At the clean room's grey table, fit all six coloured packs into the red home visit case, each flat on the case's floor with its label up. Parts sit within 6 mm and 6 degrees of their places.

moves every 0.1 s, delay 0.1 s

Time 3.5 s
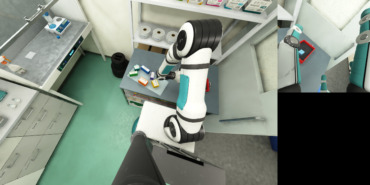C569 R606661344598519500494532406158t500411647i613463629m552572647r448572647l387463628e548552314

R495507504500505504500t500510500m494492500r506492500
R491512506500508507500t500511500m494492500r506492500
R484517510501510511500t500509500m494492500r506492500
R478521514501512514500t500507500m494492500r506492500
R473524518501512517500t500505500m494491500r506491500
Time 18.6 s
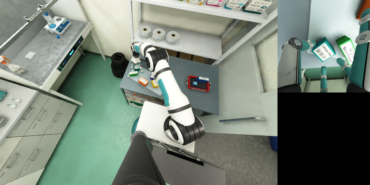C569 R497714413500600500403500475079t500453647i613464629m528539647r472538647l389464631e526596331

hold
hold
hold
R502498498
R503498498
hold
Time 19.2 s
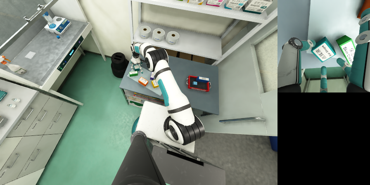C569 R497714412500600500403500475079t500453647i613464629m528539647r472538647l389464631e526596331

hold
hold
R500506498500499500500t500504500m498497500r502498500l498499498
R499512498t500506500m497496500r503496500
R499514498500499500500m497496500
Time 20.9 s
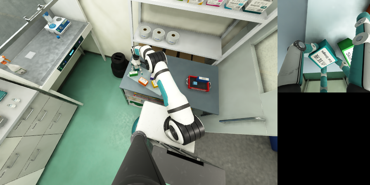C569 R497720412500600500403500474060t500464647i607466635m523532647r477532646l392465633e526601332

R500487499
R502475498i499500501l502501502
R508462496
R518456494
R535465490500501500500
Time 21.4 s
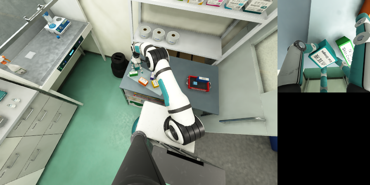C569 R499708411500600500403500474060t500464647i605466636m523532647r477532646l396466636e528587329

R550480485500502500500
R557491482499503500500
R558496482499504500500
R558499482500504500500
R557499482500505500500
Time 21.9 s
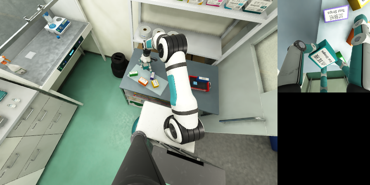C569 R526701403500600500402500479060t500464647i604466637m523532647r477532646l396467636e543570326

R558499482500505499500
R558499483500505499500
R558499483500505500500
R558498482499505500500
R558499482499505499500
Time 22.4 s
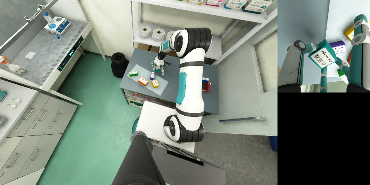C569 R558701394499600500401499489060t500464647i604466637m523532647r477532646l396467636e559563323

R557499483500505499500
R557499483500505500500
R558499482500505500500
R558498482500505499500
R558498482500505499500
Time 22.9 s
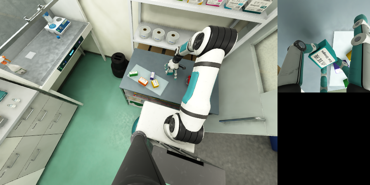C569 R589701385499600500400499498060t500464647i604466637m523532647r477532646l396467636e575561319

R558499482500505500500
R558499482500505500500
R558499483500505499500
R557499483500505499500
R557499482500505499500
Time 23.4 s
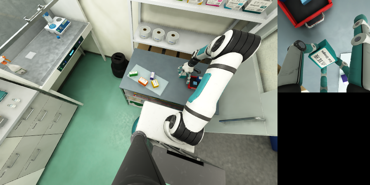C569 R621701376500600500400500508060t500464647i604466637m523532647r477532646l396467636e591563314

R557499482500505500500
R557499483500505500500
R557500483500505499500
R554502484500504499500
R549505484500504500500
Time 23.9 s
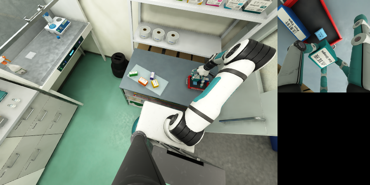C569 R652701366500600500401500517060t500464647i604466637m523532647r477532646l396467636e606570308

R536508488
R521510493500501499500i501500499m497497499r503497499
R508507497
hold
hold
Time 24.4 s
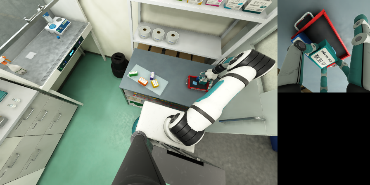C569 R666706362499600500402499520060t500464647i604466636m522532647r478532646l396467636e612577307

R499498499
hold
hold
R498499500
hold
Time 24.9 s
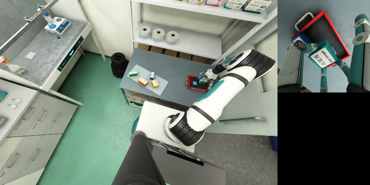C569 R666705362500600500402500520060t500464647i605466636m522532647r478532646l396467636e611576307

hold
hold
R500502500
R500505500
R500507500
R499508500
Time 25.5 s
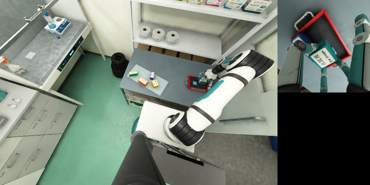C569 R666707363500600500402500520060t500464647i605466636m522532647r478532646l396467636e612578308

R500508501
R500507502
R500509501
R499510499
R499511499
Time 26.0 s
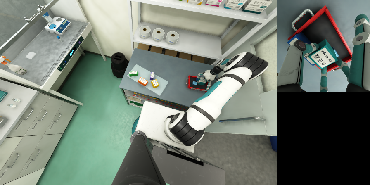C569 R666713363500600500402500520060t500464647i605466636m522532647r478532646l396467636e613582309

R499512499
R500511499
R500508499
hold
hold
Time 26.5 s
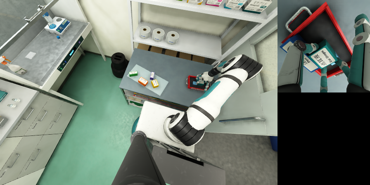C569 R666719363500600500402500520060t500464647i605466636m522532647r478532646l396467636e614586310

hold
hold
R499500499t500502499i499500500m499497499r501497499
R499501499t500501500i499500500m500499500r500499500
R499501499t500499500i501500500m500501500r500501500
Ri501500500m500501500r500501500
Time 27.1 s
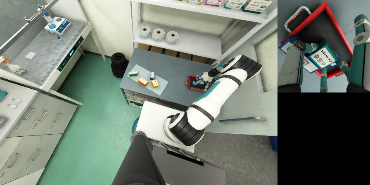C569 R666719363500600500402500520060t500463647i604466636m523532647r477532647l396467636e614587310

Rt500499500m501501500r499501500
Rt500499500m501501500r499501500
Rt500497500m502503500r498503500
R499494500t500498500m501502500r499502500
R499482500t500494500i503499497m503504500r497504500l497499498
R494472499501501500500t500492500i506498495m504505500r496505500l494498495
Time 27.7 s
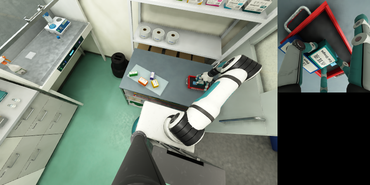C569 R666717363500600500402500520067t500460647i605466636m524535647r475535647l396467636e613584309

R480471499i506498494m504504500l494498494
R464476500500503500500i505498495m502502500r498502500l496498496
R448485500499509500500i503499497
R439493500499515500500l494498494
R436497500498520501500l496499496
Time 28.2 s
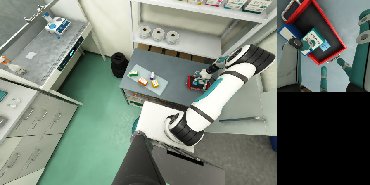C569 R648706364500600500405500530079t500452647i611464630m528539647r472539647l391465633e602568310

R436498500498524502500i501499499
R437499500499527502500l496499496
R437500500499527501500l496499496
R437500500499527501500
R437499500499528502500
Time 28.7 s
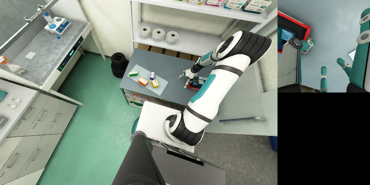C569 R613706365499600498429500570080t500452647i613463629m528539647r472539647l391465633e586559313

R437499500499528503500
R438499500499527502500
R438499500500527502500
R437499500500527503500
R438500500500527503500
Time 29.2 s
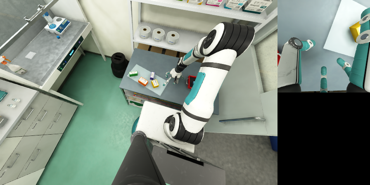C569 R579705365495600499474500597080t500452647i613463629m528539647r472539647l391465633e568555315

R438499500500528502500
R438499500500528502500
R438500500501527503500
R438500500501527503500
R440502500501527503500
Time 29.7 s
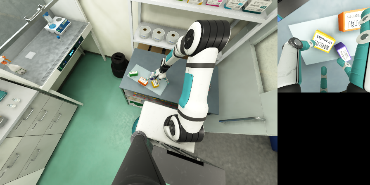C569 R544706366492600503526499597080t500452647i613463629m528539647r472539647l391465633e550553316

R444507499501525502500
R455512500501520502500
R472515500501514502500
R487515499500508501500
R496508500500503501500
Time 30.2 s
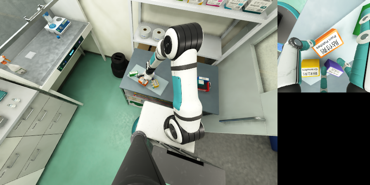C569 R521712366492599507560500580080t500452647i613463629m528539647r472539647l391465633e537559318

hold
hold
hold
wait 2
R502499499
hold
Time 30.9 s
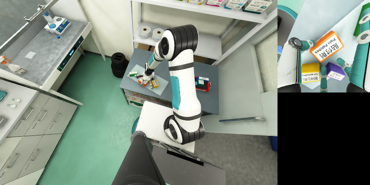C569 R520713366491599507561500580080t500452647i613463629m528539647r472539647l391465633e537559318

R501499498
hold
hold
R501507498t500502500m499499500r501499500
R501515498500499500500t500505500m497496500r503496500
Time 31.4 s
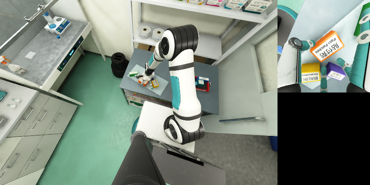C569 R520713366491599507560500580080t500452647i613463629m528539647r472539647l391465633e537560319

R501516498t500506500
R500511499t500506500m497495500r503496500
R500506499t500506500m497495500r503496500
Rt500506500m497495500r503496500
R501499498t500506500m497496500r503496500
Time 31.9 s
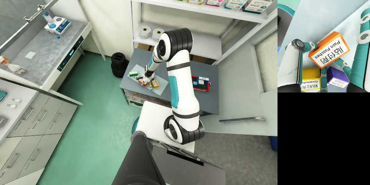C569 R520720366491599507560500580065t500461647i613463629m524533647r476533647l391465633e536565322

Rt500503500m497496500r503496500
Rt500503499i500500501m499498499r501498499
Rt500505498i497501503m498496499r502497499l498499498
Ri495502504l501500500
Rt500506498i494502505m497496499r502496499l502500501
Ri494502505l501500501
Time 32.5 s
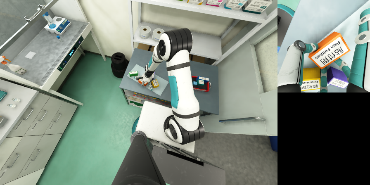C569 R520720366491599507560500580060t500464647i609464632m523531647r477532647l393465635e536564322

hold
R501497499i495502504r503496499l498499499
R502488499i495502504
R504477499
R514467498500501500500i497501502l502501501
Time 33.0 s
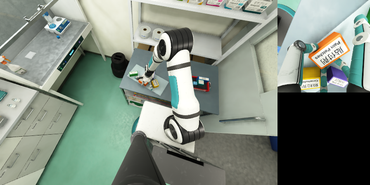C569 R520717366491599507560500580059t500464647i602467638m522531647r478531647l395465636e537561319

R526462496500503500500
R541467495500506500500r502497499l503501502
R551477494500508500500l504501503
R556487493500510500500
R558494494500511500500
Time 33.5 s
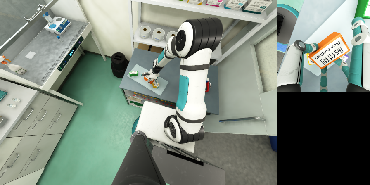C569 R540701364491599508567500574059t500464647i600468639m522531647r478531647l398467638e552549311

R558498494500512500500
R558499493500513499500
R558499492500513499500
R559499493500513500500
R559499493500513500500
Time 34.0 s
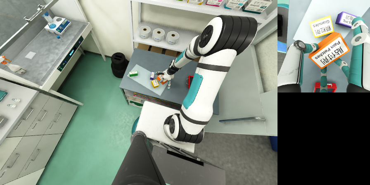C569 R572701361493599509583500556059t500464647i600468639m522531647r478531647l400467640e569548309

R558499493500512499500
R558499493500512499500
R558499493500513499500
R558499493500513499500
R558499494500513499500
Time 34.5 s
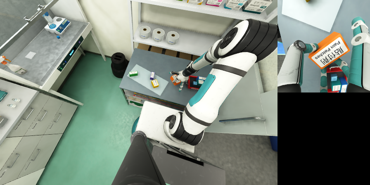C569 R604700357496599511594500534059t500464647i600468639m522531647r478531647l400467640e585550305

R558500494500513499500
R558499493500512499500
R557499493501512500500
R557499494501513500500
R557499493500513499500
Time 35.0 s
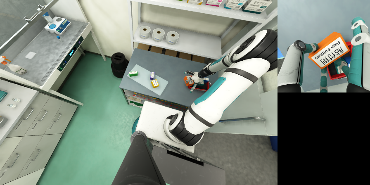C569 R635701354498599512599501511059t500464647i600468639m522531647r478531647l400467640e600556301

R558499493500513499500
R557499494500513499500
R556499494500512499500t500505499m498495498r503497499
R554501494500510499500
R548505494500509499500
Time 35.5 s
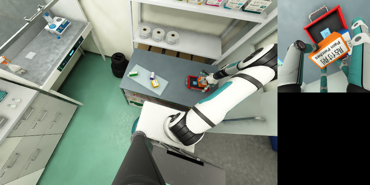C569 R667701351501599512599500487059t500464647i600468639m522531647r478531647l400467640e613567298

R534509496500506499500
R520510498500504500500
R509506499
hold
hold
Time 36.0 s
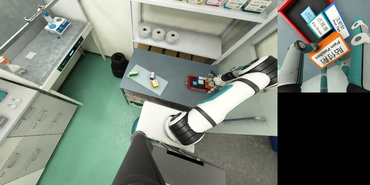C569 R681705350502599511598500478059t500464647i600468639m523530647r478532647l400467640e619575297

hold
hold
hold
R498498499
R497498499m497497499r501496499
hold
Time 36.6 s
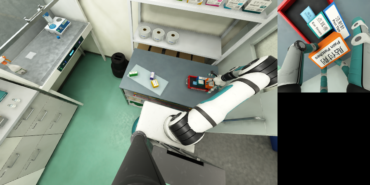C569 R681705350502599511598500478059t500464647i600468639m523530647r478532647l400467640e618574297

R499499500
hold
hold
R499501499
R499504499501499500500
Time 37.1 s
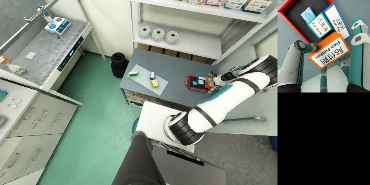C569 R681705350502599511598500478059t500464647i600468639m522531647r477531647l400467640e619574298

R499507499
R499508499
R498507502
R496507504500500499500
R497508502
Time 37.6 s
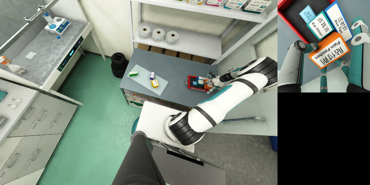C569 R680710351502599512598500479059t500464647i600468639m522531647r477531647l400467640e619577299

R498510500
R500511499
R500512498m499496499r503497499
R500511498
R500507499
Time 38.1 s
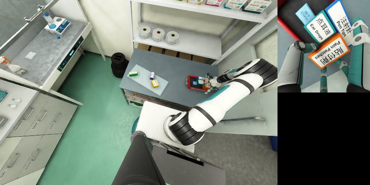C569 R680716351503599512598500479059t500464647i600468639m522531647r478531647l400467640e621582300

R499503499
hold
hold
hold
R499500499t500503499m499498499r501498499
R499501499t500499500m500499500r500499500
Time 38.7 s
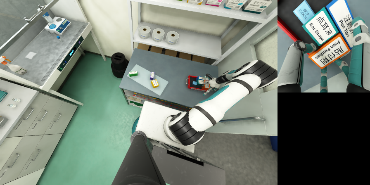C569 R680718351503599512598500479059t500464647i600468639m523530647r478531647l400467640e621583300

Rm500501500r500501500
Rt500499500m501501500r499501500
Rm501501500r499501500
Rt500499500m501501500r499501500
Rt500495500i501500499m503504500r497504500l499500499
R499494499t500501499i513496490m498498500r501497500l487496489
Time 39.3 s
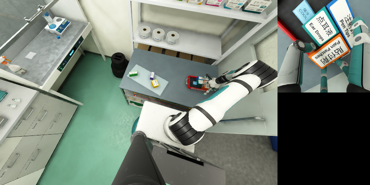C569 R680719351503599512598500479065t500461647i600468639m524533647r476534647l400467640e621583300

R499482499t500506498i511496492m497496499r502496499l489497491
R494473501t500502500i510497492m499499500r500499500l489497491
R479471504m499498500r500499500
R463476508500498500500t500502499i501500499m499498499r502497499l499499499
R447486512500494501500t500504499i499500501m498496499l504501503
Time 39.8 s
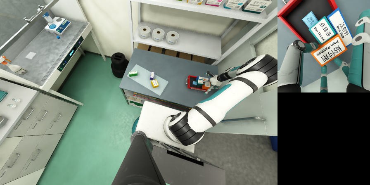C569 R672707353504599512598499480064t500462647i610464631m522535647r477534647l388464629e615571300

R436495514499490501500i498500502l505501504
R432500515499486501500i498501502l504502504
R433501515500483501500t500497501i503499497m500494500r500499501l496499497
R434501514500480501500t500497501r500500501
R435500514500479501500m501493499
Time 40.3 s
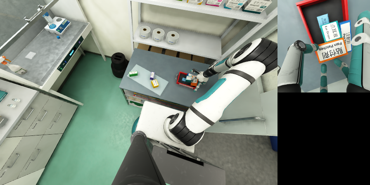C569 R638705361500599512600499507060t500464647i610464632m520536647r478530647l389464630e600561306

R435500514499478501500i504499496m501492499
R436501514499478501500m501491499
R436500515500479501500m502491499
R437500514500479501500
R437500514500478501500m505493499
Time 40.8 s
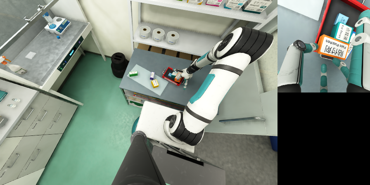C569 R603705369496599510589499546056t500463647i611464631m518529646r478530647l387463629e583557313

R437500514500479501500m506495500
R437500514500479501500m508497501
R437499515500479501500m509499502
R438499515500479501500m504503501
R439499514500479501500m499505501
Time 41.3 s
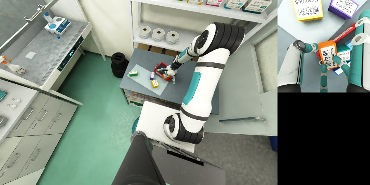C569 R569706377492599507564500577056t500463647i611464631m525525646r478530647l387463629e566557318

R439499514500479501500
R439499513500479501500m498503500
R439499514500479501500m499502500
R439498514500479501500
R439499514501479501500
